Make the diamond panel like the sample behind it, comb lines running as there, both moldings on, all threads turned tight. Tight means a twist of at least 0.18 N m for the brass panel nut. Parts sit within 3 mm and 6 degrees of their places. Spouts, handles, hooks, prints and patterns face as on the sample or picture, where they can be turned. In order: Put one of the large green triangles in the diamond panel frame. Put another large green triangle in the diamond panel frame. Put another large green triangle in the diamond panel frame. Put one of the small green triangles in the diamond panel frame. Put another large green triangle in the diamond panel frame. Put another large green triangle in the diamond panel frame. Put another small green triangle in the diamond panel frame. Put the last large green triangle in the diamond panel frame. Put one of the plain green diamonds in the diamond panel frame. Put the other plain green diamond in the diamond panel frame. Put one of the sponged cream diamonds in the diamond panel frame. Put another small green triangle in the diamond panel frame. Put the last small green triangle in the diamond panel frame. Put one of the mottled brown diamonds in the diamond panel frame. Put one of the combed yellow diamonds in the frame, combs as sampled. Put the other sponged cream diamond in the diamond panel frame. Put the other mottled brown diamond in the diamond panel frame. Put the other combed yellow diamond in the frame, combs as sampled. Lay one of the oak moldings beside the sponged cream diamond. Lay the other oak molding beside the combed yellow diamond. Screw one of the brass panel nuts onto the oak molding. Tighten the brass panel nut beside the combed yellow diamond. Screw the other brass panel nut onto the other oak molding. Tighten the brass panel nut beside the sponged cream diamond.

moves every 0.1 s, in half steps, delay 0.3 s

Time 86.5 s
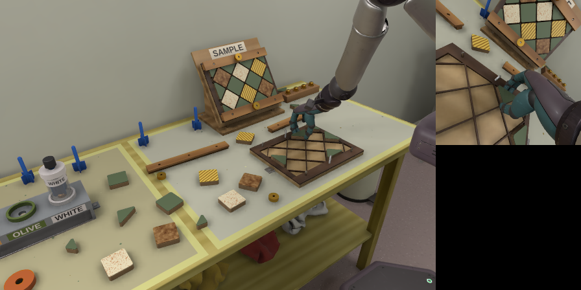C532 R566643491499600502443498582030t516524624i524570626m507569626r490543556l478541551e583518422

Rt500499500i500501500m500501500
R504498500t500497500i500503500m500504500
R504492500500500500500t500496500i500504500m500504500
R504480501
R507458514t500499500i500502500m500503500r500499502l500499501
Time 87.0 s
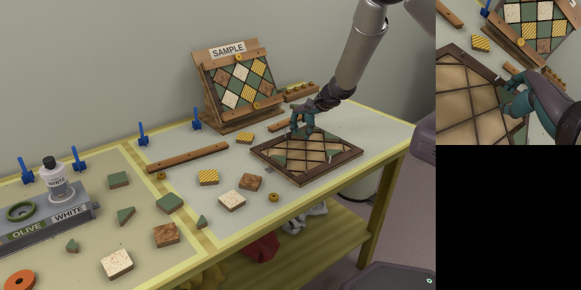C532 R566643491499600501443499582034t516522624i525571626m507571626r490543556l478541551e583517423

R513440533m500501500r500498504l500499504
R525440568500502500500i499500500r500499503l501498506e554444565
R536452603t499500500r500499506e556456596
R540470630500504500500m500500499l500500502e555476621
R542484644r500500504l500500502e559492633
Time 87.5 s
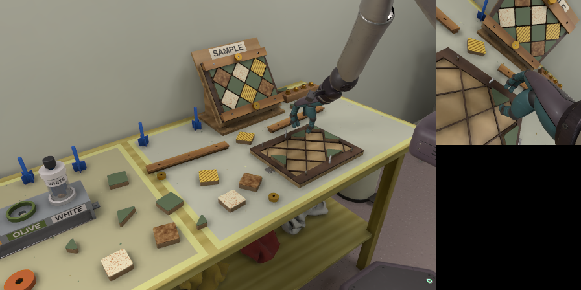C532 R567635495499600501443498582040t516520624i524574626m507574626r490541559l478540554e590509427

R534492647500504500500r500500502e564502636
R526496644r500500502l501499502e573510635
R515496624l501500502e574512618
R507496600500502500500r500500501e570512599
R502496581e571514587
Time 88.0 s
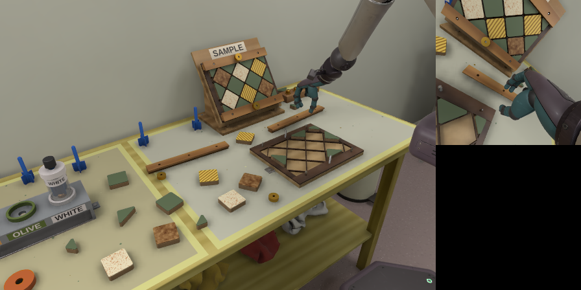C532 R575631524500600501445499584040t515520624i524574626m507574625r490541565l478539558e603507454

R500498571500502500500e592518593
R496498574e621530607
R495496578501502503500e629542608
R494494579501502503500
R491492581501502503500
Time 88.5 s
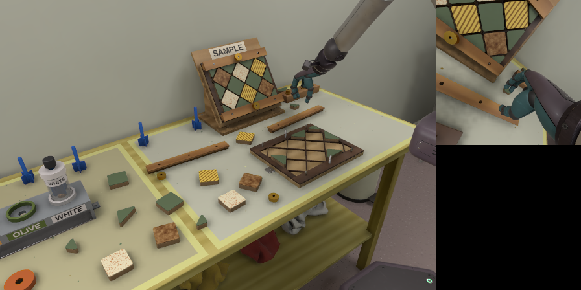C532 R575632542501600501446500584040t515520624i524574626m507574625r490541566l479539560e621510475

R485494597
R480496619500504500500
R477498639
R478502646
R479508638499502502500
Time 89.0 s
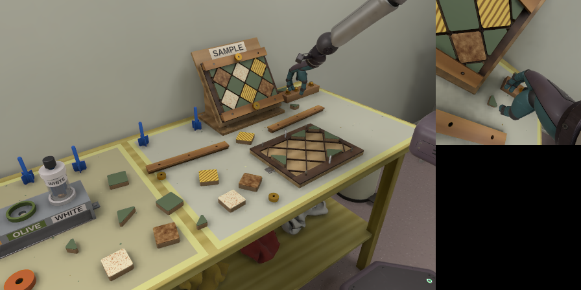C532 R573631562500600501447499585040t515520624i524574626m507574625r490541566l479539560e641524493

R482518626
R486530600502504501500
R489542571
R494542541
R495534517
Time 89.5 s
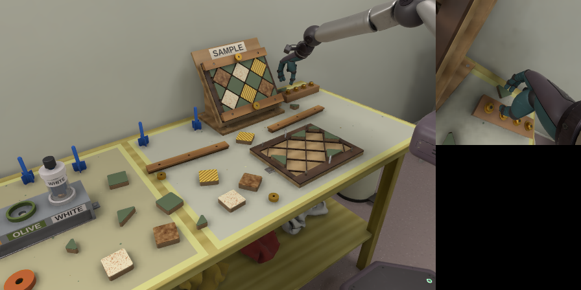C532 R569633591500600499449501586040t515520624i524574626m507574625r490541566l479539560e638554502

R498520506
hold
R501502498
hold
hold
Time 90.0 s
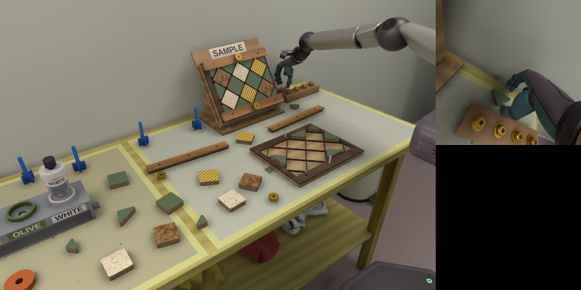C532 R568640596500600500450500587040t515520624i524574626m507574625r490541566l479539560e631566501

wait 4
R500496496
hold
hold
hold
R501506496
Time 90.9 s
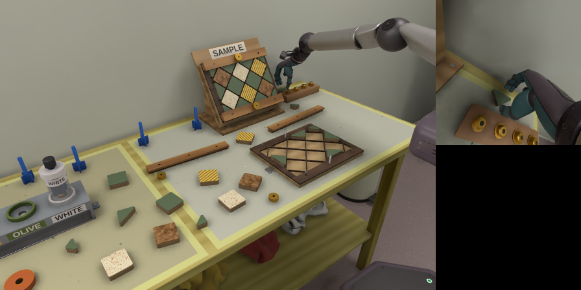C532 R568640596500600501450499587040t515520624i524574626m507574625r490541566l479539560e631565501

R501512496
R501524498
R498528499
R498526499
R499520497
R501510498499502502500
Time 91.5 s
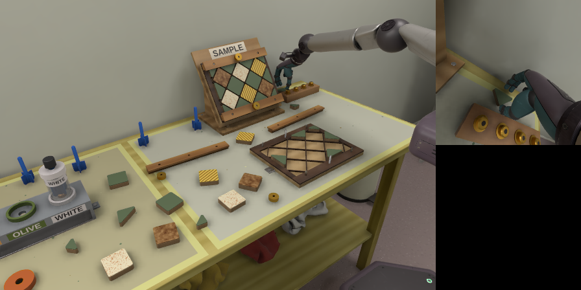C532 R568643596500600501450499587040t515520624i524574626m507574625r490541566l479539560e630568501

hold
hold
hold
hold
hold
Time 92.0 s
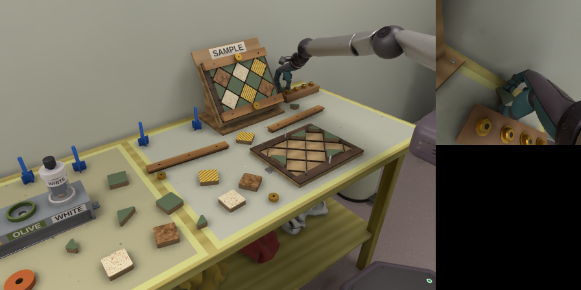C532 R567646596500600500451500587039t515520624i524574626m507574625r490541566l479539560e629571500

hold
Rt501505500i500493499m500495500
R503502497
R503502499t500505500i500494500m500495500
Rt500501500i500499500m499500500
Rt500505499i500498500m500499500l500500499
Rt501510498i499496499m500497499r500500497l500500498
Rt501512497i499495498m500495498l501500497
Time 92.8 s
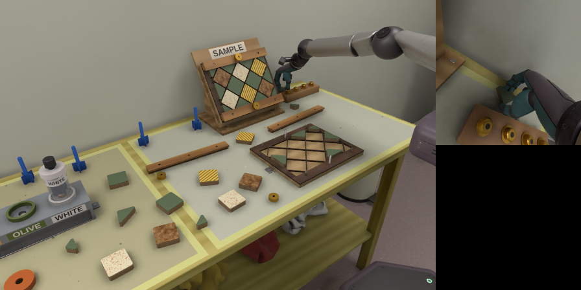C532 R567646596500600500451500587032t515522625i524569626m506570625r490541566l479539560e628572500

Ri499494498r500500497
Rt501512498i499493499m500494499r500500497l501501497
hold
R501498496r500500497l500500498
Rt501512497r500501497l500500498
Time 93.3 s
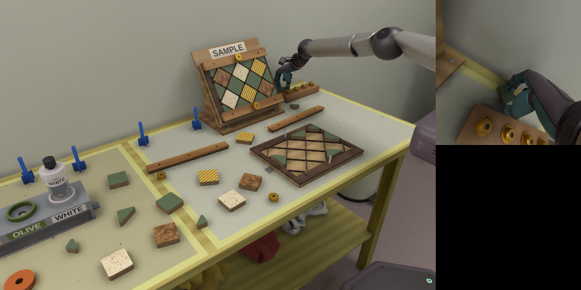C532 R567646596500600500451500587031t515524624i524569625m506570625r490541562l479539557e628572500

hold
Rr500501497l500501498
hold
hold
Rr499501499l500501499
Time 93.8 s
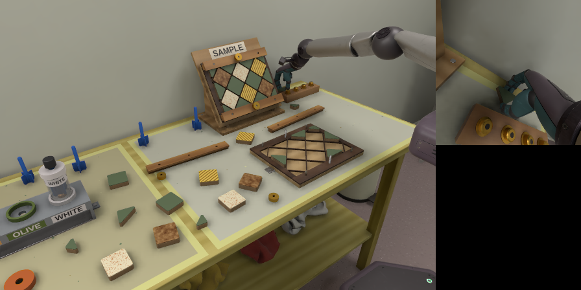C532 R567646596500600500451499587030t515524624i523569626m507569625r490542557l479541552e628572500

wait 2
R501488496
R502476494
R504448489500498500500
R506428479e542430513
R510418454e558394510
R514422428e564374502
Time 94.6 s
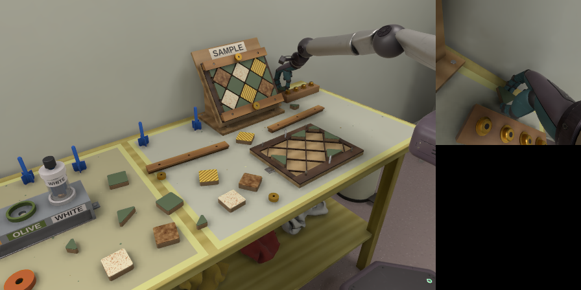C532 R567642595500600500450500587031t515524624i523569626m507570626r489542556l478542551e630568501

R519436400500498500500e562356486
R526456377e551354471
R529476359498498499500
R531490347498498499500
R532498345
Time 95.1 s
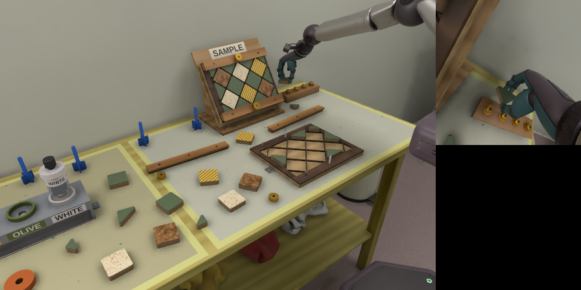C532 R569629581500600501449499586030t515524624i523569626m507570626r489542556l478542551e643541500

R531502342498498499500e449380413
R527502362e434402413
R520502396498498499500e434432424
R514502428e433456436
R512506444496498499500e411474428
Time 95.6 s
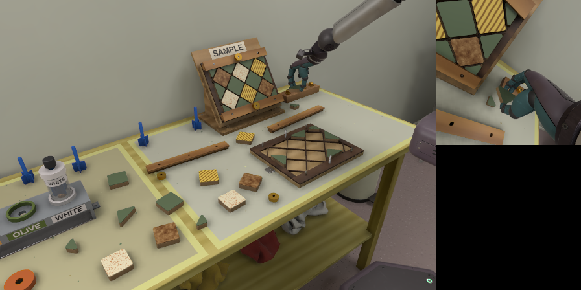C532 R575627550500600501448499586030t515524624i523569626m507570626r489542556l478542551e637513484

R512504449e393480416
R511500451e396488415
R509496452500500500500e418492424
R511498429e426490416
R516500396
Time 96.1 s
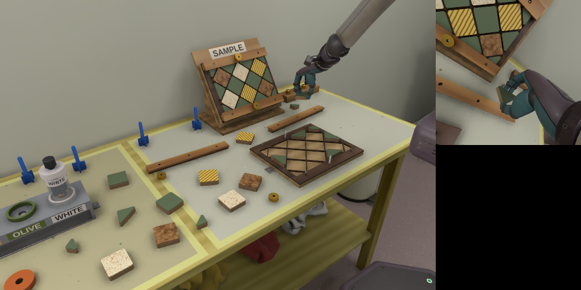C532 R577628536500600499447501585030t515524624i523569626m507570626r489542556l478542551e617506468

R509498366
R494496353502498501500
R470498354
R448500361500498500500
R424500373
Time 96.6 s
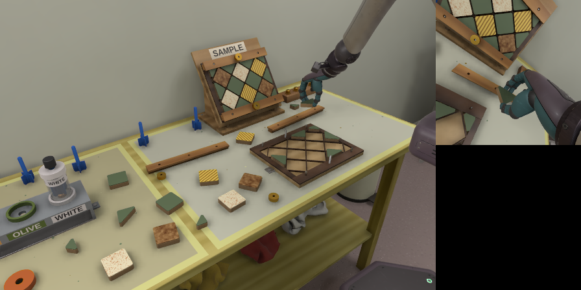C532 R578628516500600500447500585030t515524624i523569626m507570626r489542556l478542551e602503445

R406502385498498499500
R397510396
R397520407500498500500
R414534425500498500500
R435546442
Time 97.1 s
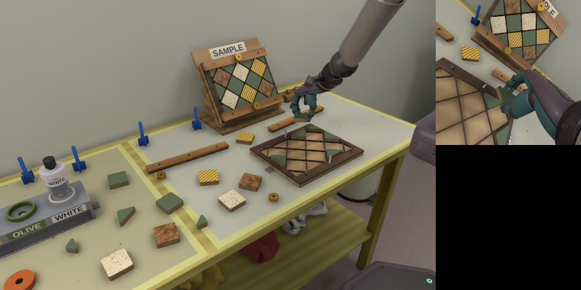C532 R562628490500600500446500584030t515524624i523569626m507570626r489542556l478542551e594503422

R460550465500498500500
R480546481
R492534493
R501524498e480530486
R503514499e487522488
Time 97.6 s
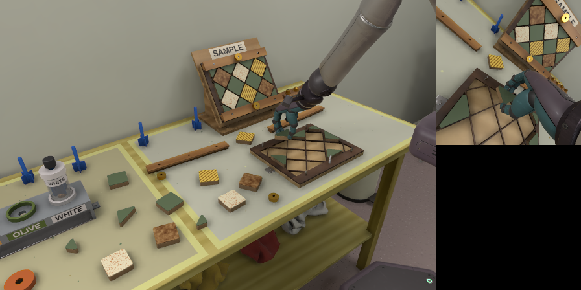C532 R548637479500600500445500583030t515524624i523569626m507570626r489542556l478542551e586513411

Re492514493
hold
Rt500511498i500493498m499494497
hold
hold
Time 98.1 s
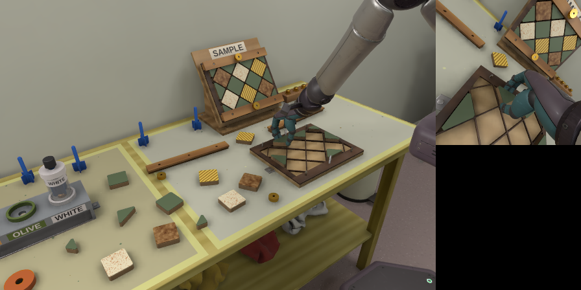C532 R548641478500600500445500583030t515524624i523569626m507570626r489542556l478542551e583517409

hold
hold
hold
R504500501
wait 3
R502500501507504505500
